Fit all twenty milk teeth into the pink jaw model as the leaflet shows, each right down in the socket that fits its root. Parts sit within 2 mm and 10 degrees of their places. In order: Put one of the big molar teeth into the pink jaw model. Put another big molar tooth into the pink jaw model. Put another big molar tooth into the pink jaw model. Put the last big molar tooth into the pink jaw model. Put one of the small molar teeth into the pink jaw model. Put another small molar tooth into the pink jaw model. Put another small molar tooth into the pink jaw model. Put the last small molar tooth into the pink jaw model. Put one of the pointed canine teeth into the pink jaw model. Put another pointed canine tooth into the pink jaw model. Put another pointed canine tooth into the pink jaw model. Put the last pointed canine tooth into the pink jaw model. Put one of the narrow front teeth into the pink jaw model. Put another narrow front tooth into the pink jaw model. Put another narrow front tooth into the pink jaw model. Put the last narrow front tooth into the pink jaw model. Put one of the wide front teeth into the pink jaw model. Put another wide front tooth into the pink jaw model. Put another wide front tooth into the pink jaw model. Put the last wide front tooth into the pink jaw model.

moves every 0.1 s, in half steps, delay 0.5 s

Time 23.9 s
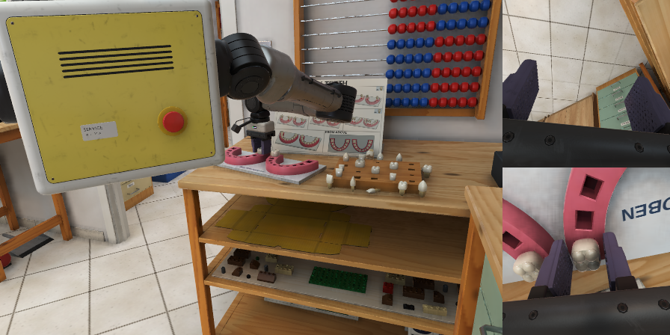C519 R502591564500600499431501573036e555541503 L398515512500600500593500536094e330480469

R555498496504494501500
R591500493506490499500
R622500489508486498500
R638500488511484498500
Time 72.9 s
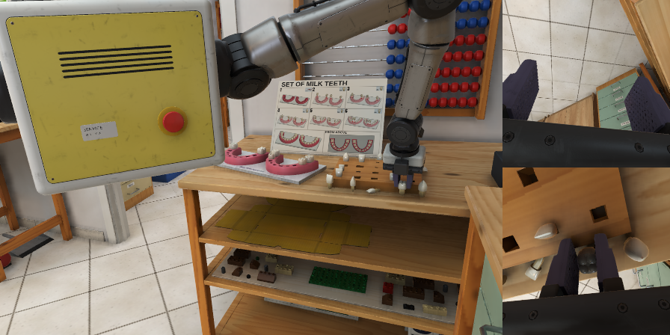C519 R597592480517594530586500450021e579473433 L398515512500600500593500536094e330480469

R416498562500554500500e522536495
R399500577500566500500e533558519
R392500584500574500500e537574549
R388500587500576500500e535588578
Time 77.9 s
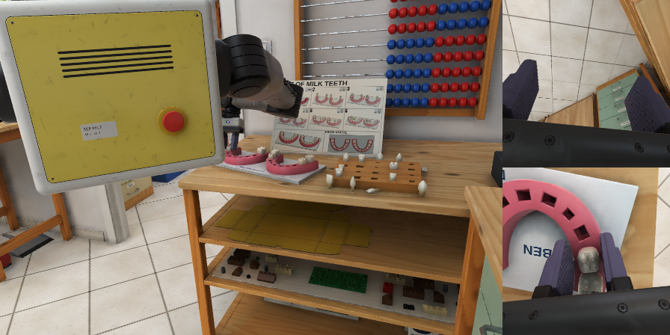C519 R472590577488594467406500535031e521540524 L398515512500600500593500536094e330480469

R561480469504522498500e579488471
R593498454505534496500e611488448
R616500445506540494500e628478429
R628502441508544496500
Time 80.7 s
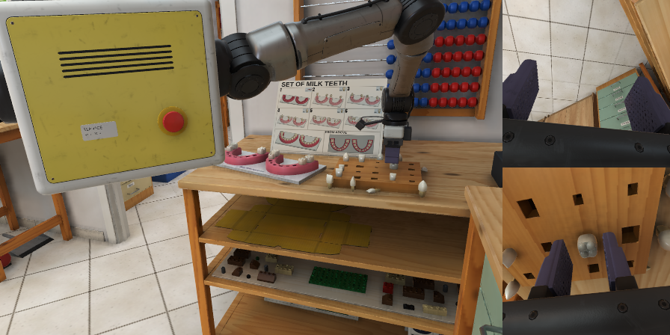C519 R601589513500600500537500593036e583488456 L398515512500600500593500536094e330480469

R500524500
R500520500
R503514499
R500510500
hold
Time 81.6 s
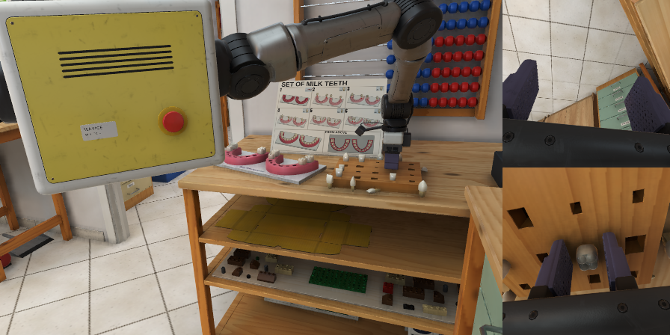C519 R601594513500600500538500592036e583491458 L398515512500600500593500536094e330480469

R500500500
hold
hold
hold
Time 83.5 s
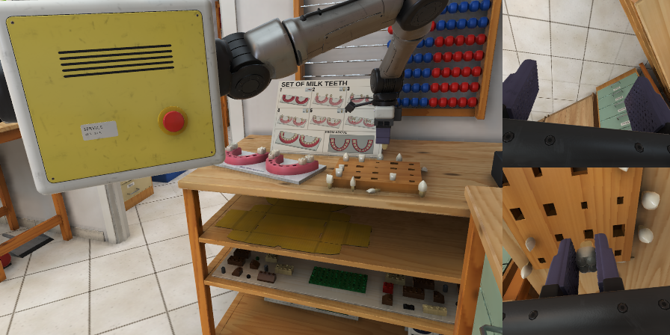C519 R588574519500600500528500596021e582481452 L398515512500600500593500536094e330480469

R367500553499470502500
R367500553500468500500
R367500556502468501500
R367502556502468501500
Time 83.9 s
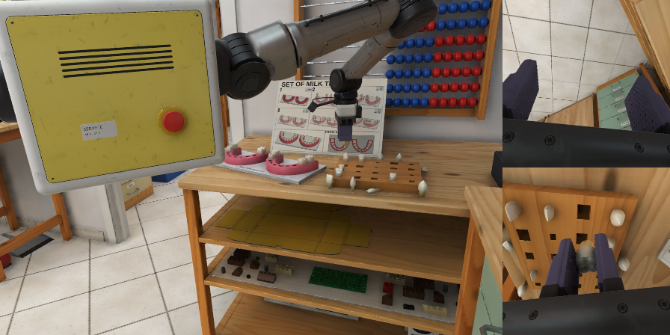C519 R561574531501600500506500600021e582488463 L398515512500600500593500536094e330480469

R367502556500468500500
R368506554500470500500e429600592
R375516552500472500500e418586587
R390526547502474501500e420570574
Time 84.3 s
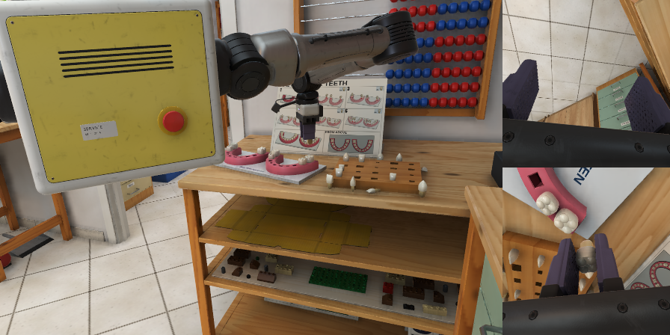C519 R533574542500600500483500599021e579507478 L398515512500600500593500536094e330480469

R419538533500480500500
R451540520500488500500
R477534509502494501500
R494524501
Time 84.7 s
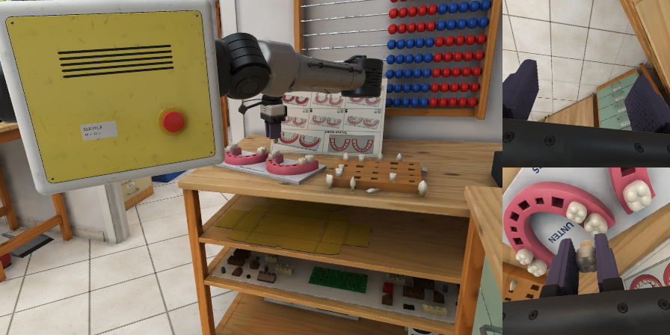C519 R507576554500600500462500593021e565528497 L398515512500600500593500536094e330480469

hold
hold
R500500500
hold
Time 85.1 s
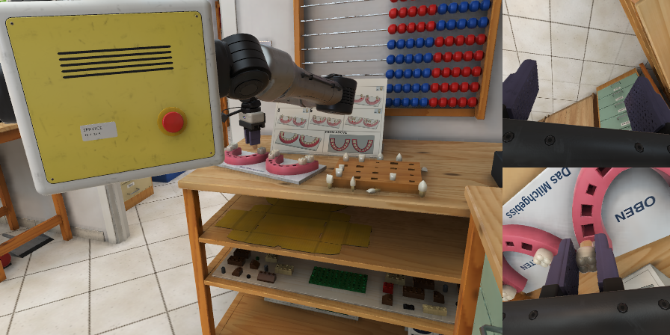C519 R494583559500600500453500588021e555537505 L398515512500600500593500536094e330480469

R500502500
R502510501498500499500
R502520501
R501526498
R501526498
R500524500
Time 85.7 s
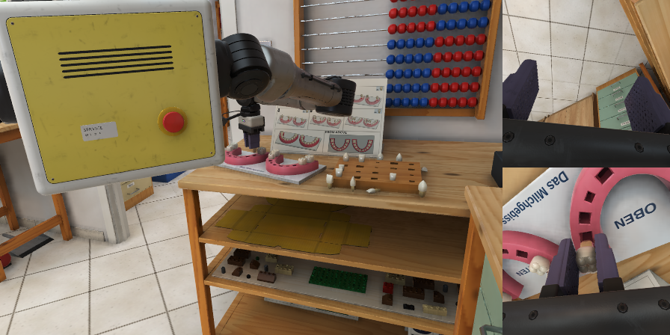C519 R494585559499600500452499588021e555537504 L398515512500600500593500536094e330480469

R500518500
R500512500
R500504500
hold
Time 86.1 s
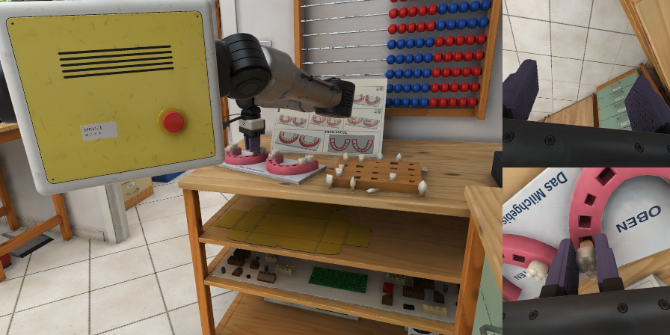C519 R494589559500600499452500588021e555539504 L398515512500600500593500536094e330480469

hold
R500502500500500500510
hold
hold
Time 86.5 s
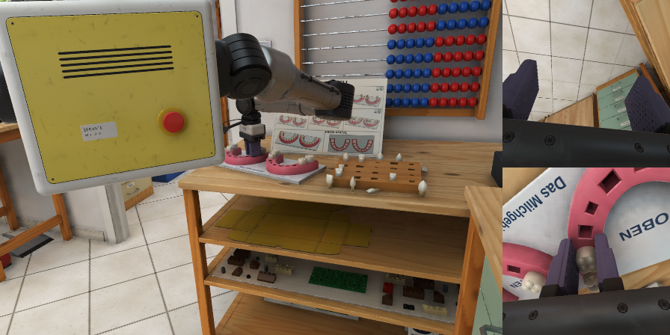C519 R494592559500600500452500588021e554540504 L398515512500600500593500536094e330480469

hold
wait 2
R500488500
R500466500
R500456500
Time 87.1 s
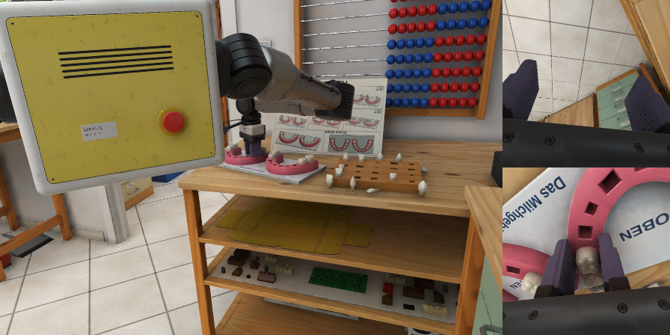C519 R494592559500600500452500588031e554540504 L398515512500600500593500536094e330480469

R502460501
R508474496500498500503
R519488486500494500500
R543498468500486500500
R570500445500476500500
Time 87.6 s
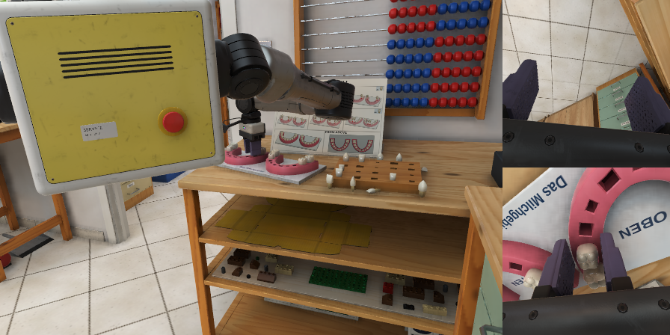C519 R494588559500600500452500588031e555538504 L398515512500600500593500536094e330480469

R593500427500470500500
R606500419500466500500
R611500415497462501500
R611500415497462501500
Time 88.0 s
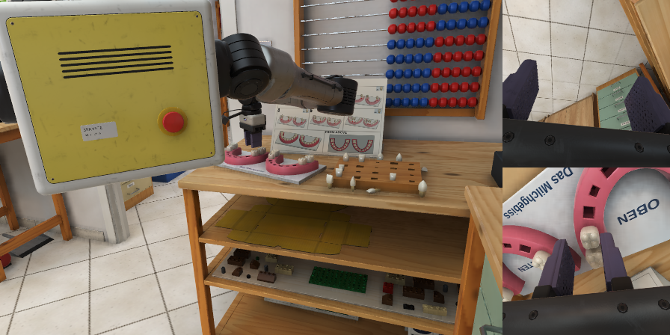C519 R497583557500600500450500586031e559535501 L398515513500600500593500536094e330480469

R611500415500462500500
R609500414500462500500e525374418
R611500412500462500500e512386420
R611500415500462500500
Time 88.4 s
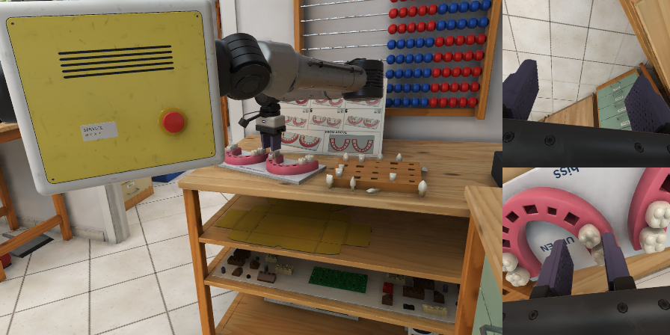C519 R516583542500600500432500573034e576517484 L398515512500600500593500536094e330480469

R612500413500462500500
R612498413500462500500
R611500415500462500500
R611500415498462499500e493458438
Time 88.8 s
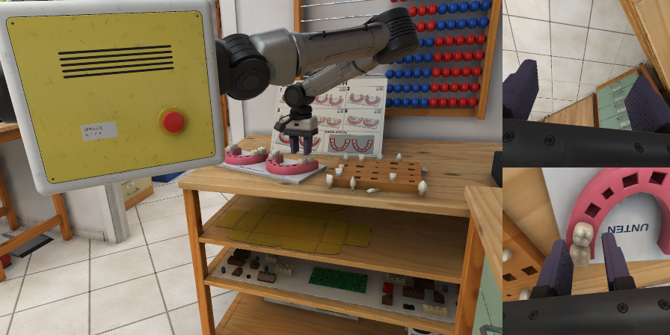C519 R539583524500600500414500551034e581491467 L398515512500600500593500536094e330480469

R611500415498462499500
R612502413500462500500
R611506415500462500500
R609512414500462500500
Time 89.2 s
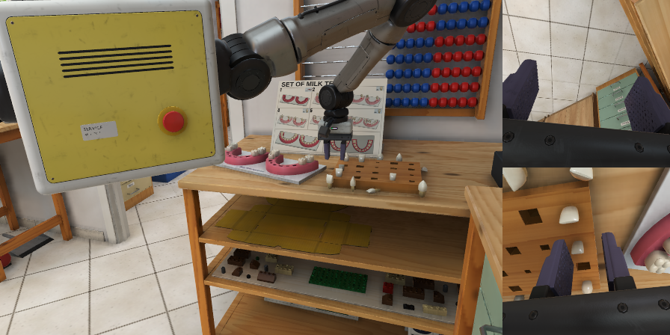C519 R562583505500600501404500526034e579474453 L398515512500600500593500536094e330480469

R598518424500464500500
R581522436498470499500
R555520457498480499500
R529514478500490500500
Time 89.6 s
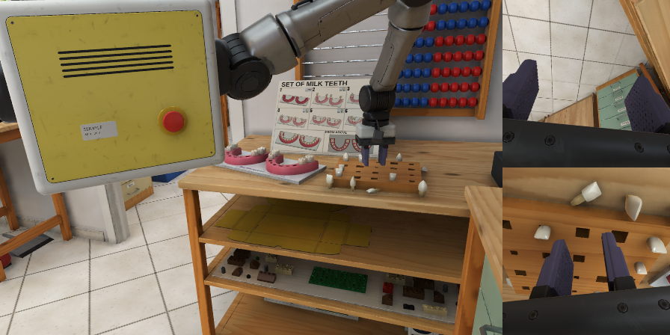C519 R585584487500600501400500500034e579471439 L398515512500600500593500536094e330480469

R512508493
R503504499498498499500
hold
hold
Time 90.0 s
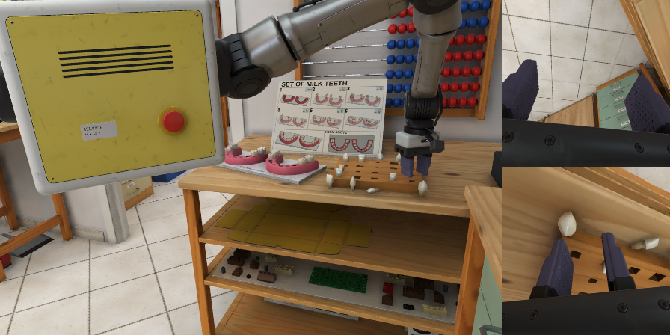C519 R604588472499600500403500477034e581477428 L398515512500600500593500536094e330480469

hold
R503512499501500498500
R503526499503498499500
R503532499
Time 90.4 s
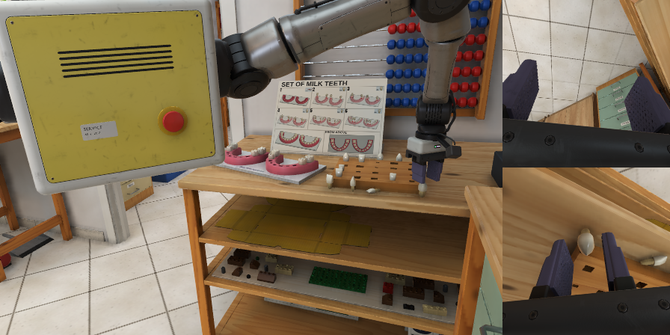C519 R607589470499600500403499474034e581478427 L398515512500600500593500536094e330480469

R500528500
R500520500
R502512501
hold
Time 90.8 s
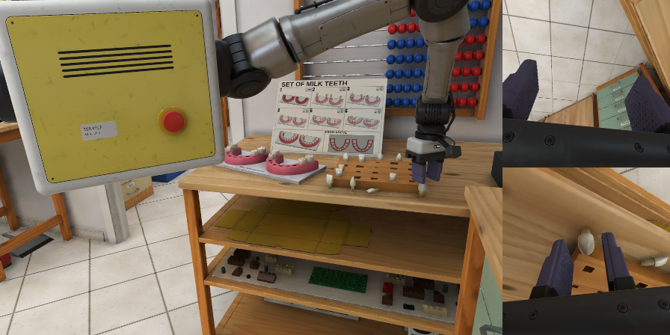C519 R607591470500600500403500474034e582480428 L398515512500600500593500536094e330480469

R500502500
R498500499498500499477
hold
R500502500500500500500
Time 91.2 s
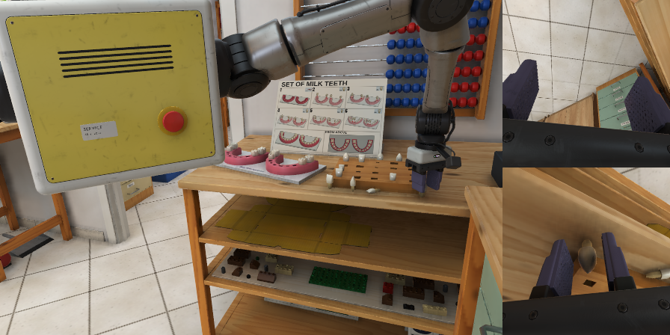C519 R607596470500600501404500473034e583483430 L398515512500600500593500536094e330480469

hold
hold
hold
hold
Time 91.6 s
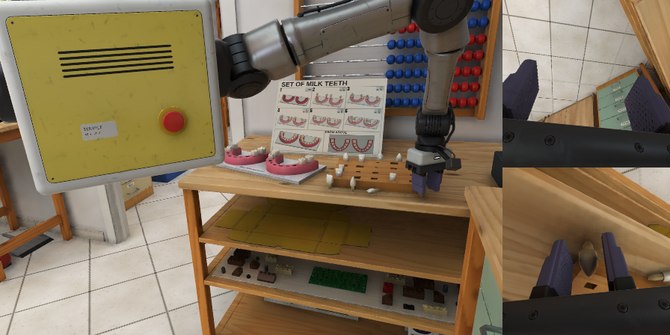C519 R607596470500600500404500473034e583483430 L398515512500600500593500536094e330480469

R500500500500500500493
hold
hold
hold
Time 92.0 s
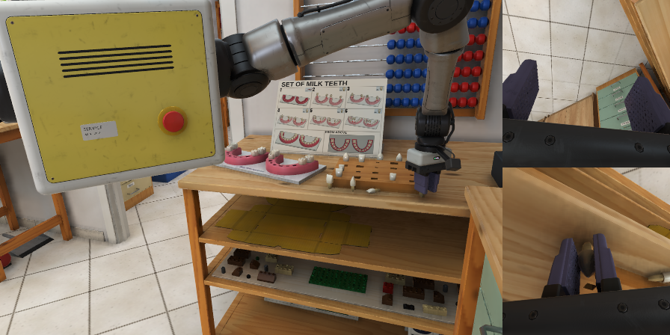C519 R607597470500600501404500473018e583483430 L398515512500600500593500536094e330480469

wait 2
R500478500
R497452501
R487422508500502500500
R471410519
R443428539500506500500
R417458558500508500500
R395482572499510502500
R386494578501512503500
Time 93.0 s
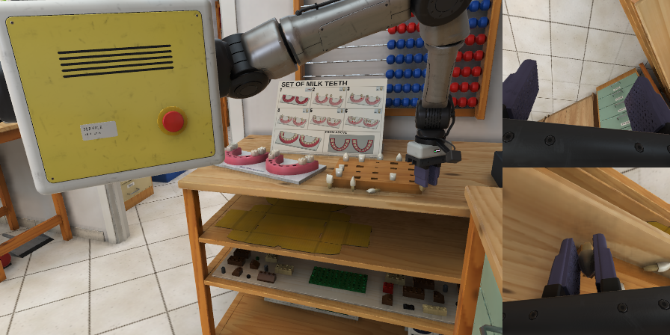C519 R606588471500600501404500474018e581477427 L398515512500600500593500536094e330480469

R383502579502512501500e499496571
R383502579500512500500
R382500578500512500500
R383500579502512501500
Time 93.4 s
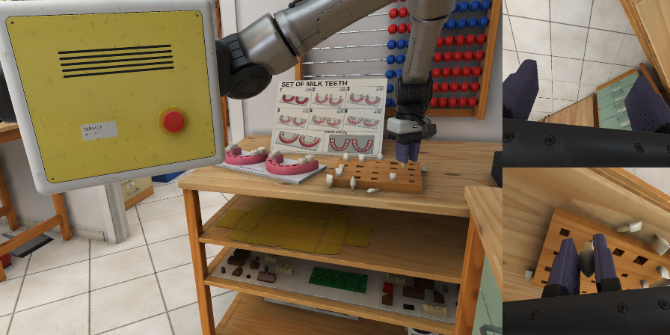C519 R591577482501600500402501479018e577467433 L398515512500600500593500536094e330480469

R384500577502512501500
R384502577499512502500
R384502577500512500500e516588570
R385504580502512501500
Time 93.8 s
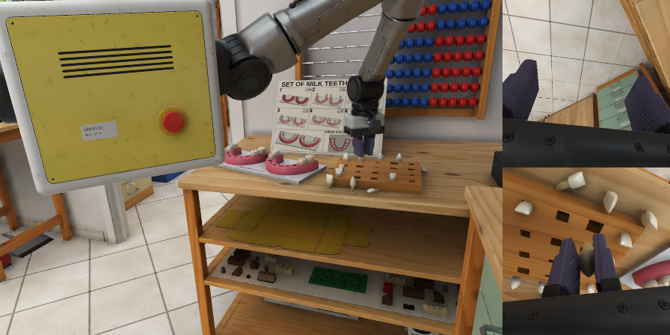C519 R567577498501600500401501487018e577467448 L398515512500600500593500536094e330480469

R385512580502512501500
R387522577500510500500
R391530572500510500500
R401532566502510501500
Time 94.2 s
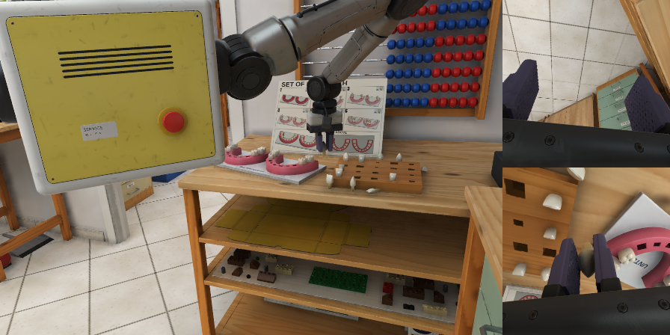C519 R543577515501600500400501496018e580480462 L398515512500600500593500536094e330480469

R428528548502508501500
R454518530
R481508514
hold
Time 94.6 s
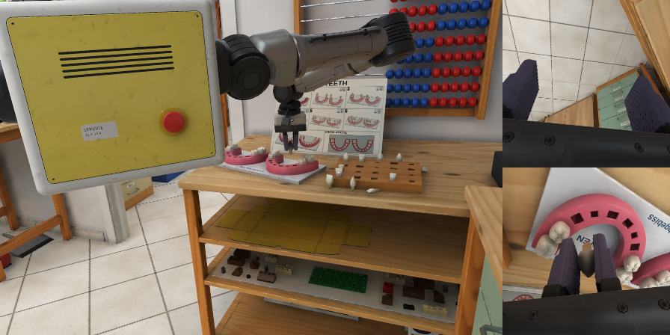C519 R520581531500600500400500503018e578510480 L398515512500600500593500536094e330480469

hold
hold
hold
R501510498498502499500
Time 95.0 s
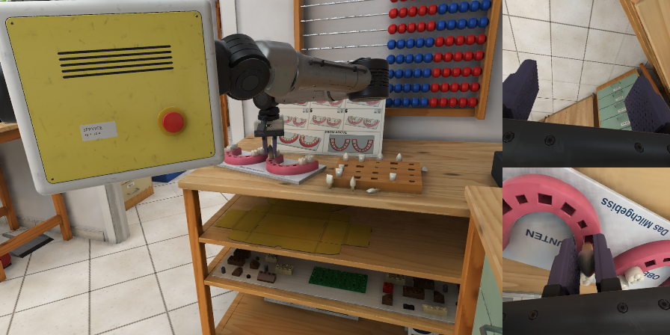C519 R508585539500600500400500507018e572527488 L398515512500600500593500536094e330480469

R504520498
R501526498
R501524498
R500522500
R500518500
R500510500
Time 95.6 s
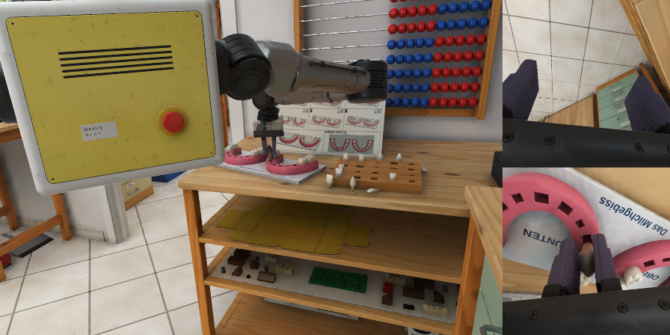C519 R509586539500600500400500508018e572527488 L398515512500600500593500536094e330480469

hold
hold
R500502500500500500510
hold
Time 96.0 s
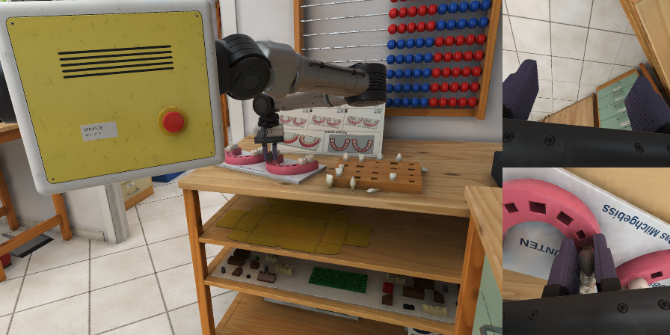C519 R509591539500600500400500508018e571529488 L398515512500600500593500536094e330480469

hold
hold
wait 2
R500488500
R500466500
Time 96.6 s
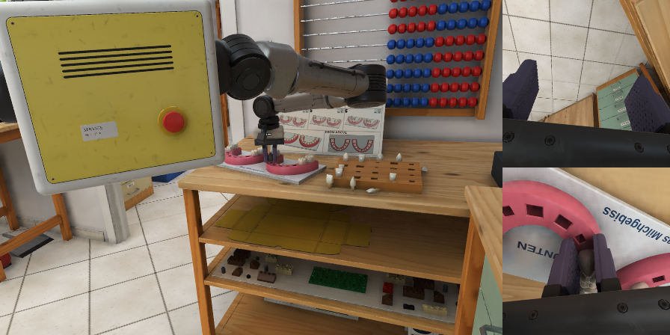C519 R509592539500600500400500508018e571529488 L398515512500600500593500536094e330480469

R500452500
R502450501
R510464499499500502505
R524484499
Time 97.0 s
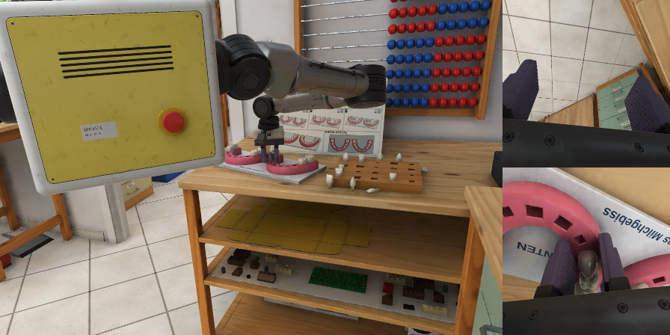C519 R509592539500600500400500508028e571529488 L398515512500600500593500536094e330480469

R553496499500504500500
R587500500498506499500
R615500499500508500500
R633500499500510500500
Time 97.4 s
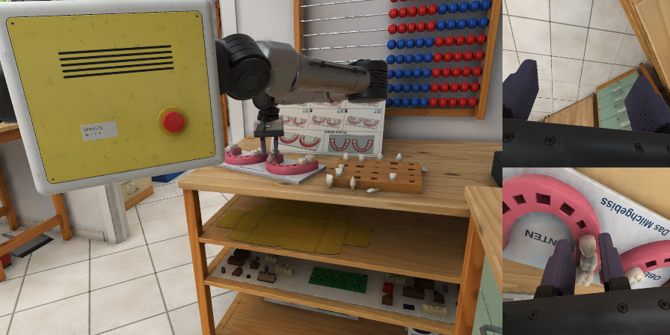C519 R509583539500600500400500508028e573525487 L398515512500600500593500536094e330480469

R638500498500510500500
R641500497500510500500e510424459
R640500499500508500500
R640500499500508500500
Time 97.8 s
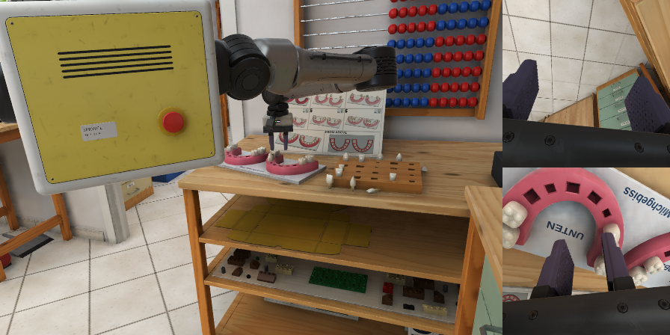C519 R522582538500600499401500511033e578511480 L398515512500600500593500536094e330480469

R641500497501510498500
R641500497501510498500
R638506498500510500500
R638516498500510500500
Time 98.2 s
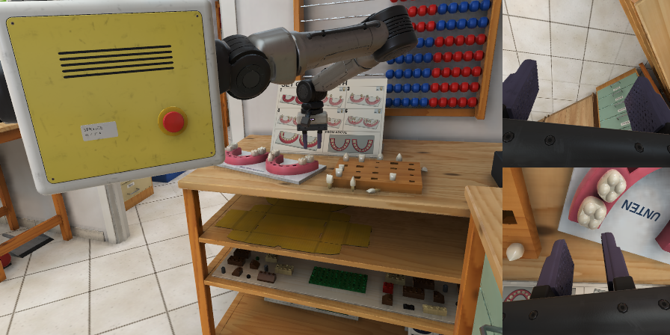C519 R551582537500600499402500518033e580494472 L398515512500600500593500536094e330480469

R633524499500510500500
R625530499501508498500
R601528500501506498500
R568522499
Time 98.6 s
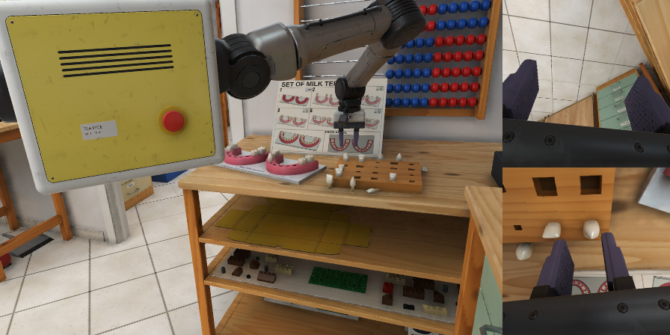C519 R581582537500600500403500524033e581491469 L398515512500600500593500536094e330480469

R536514500498502499500
R513508499
hold
hold
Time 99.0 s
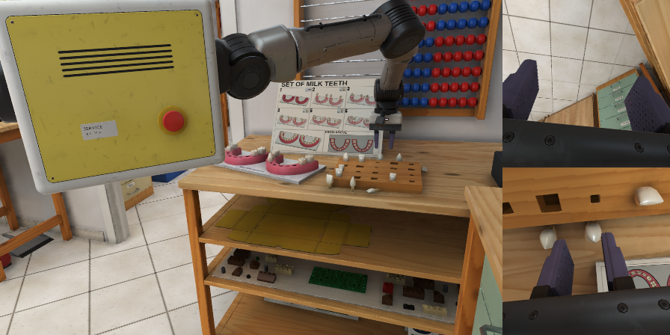C519 R608587536499600500405499531033e581499472 L398515512500600500593500536094e330480469

hold
R502514501
R502526501502502501500
R500532500
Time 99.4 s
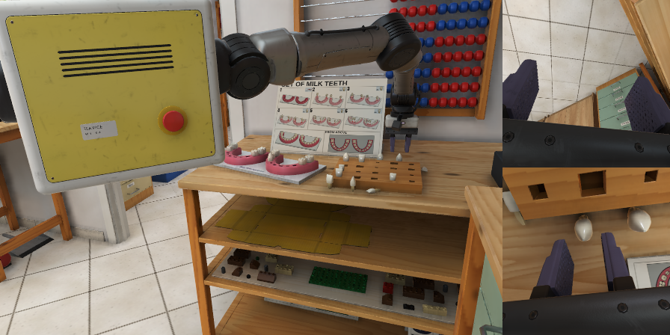C519 R615589536500600500405500532033e581503473 L398515512500600500593500536094e330480469

R500530500
R500522500
R500514500
hold
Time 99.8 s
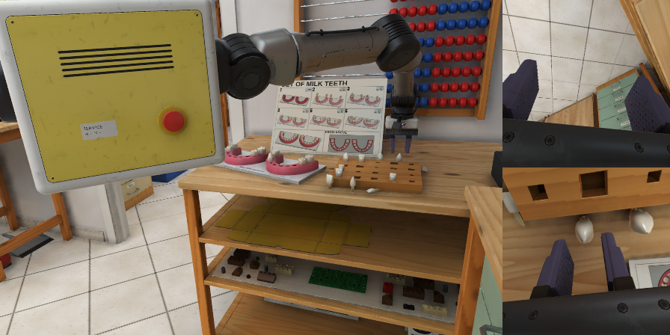C519 R615592536500600500405500532033e580504474 L398515512500600500593500536094e330480469

hold
R500500500501500498478
hold
hold
